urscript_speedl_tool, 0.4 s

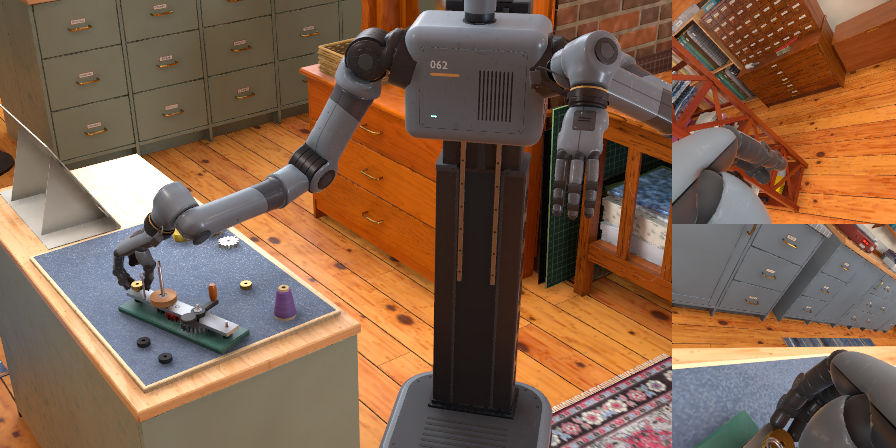R -459 1021 1754, 0 100 0, -96 0 28, 25, tips 17 26 124, 25 67 124, 6 68 124, -13 41 60. L 352 651 1369, 1 100 0, 28 0 96, 96, tips 17 13 122, 29 -106 123, 6 -107 125, -18 -107 121. Base. Camera 1094, -1 45 89, 100 3 0

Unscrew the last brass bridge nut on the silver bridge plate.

speedl(in_tool([0.000, 0.000, 0.000, 0.00, 0.00, 0.00]), a=5) # right
rq_move(206) # right
set_thumb([0.000, 0.012, -0.001]) # right
set_index([0.000, -0.003, 0.001]) # right
set_middle([0.000, -0.006, 0.001]) # right
set_ring([0.000, 0.000, 0.014]) # right
speedl(in_tool([0.000, 0.000, 0.000, 0.00, 0.00, 0.00]), a=5) # left
rq_move(0) # left
set_thumb([0.000, 0.000, 0.000]) # left
set_index([0.000, 0.000, 0.000]) # left
set_middle([0.000, 0.000, 0.000]) # left
set_ring([0.000, 0.000, 0.000]) # left
set_base([0.000, 0.000, -0.002])
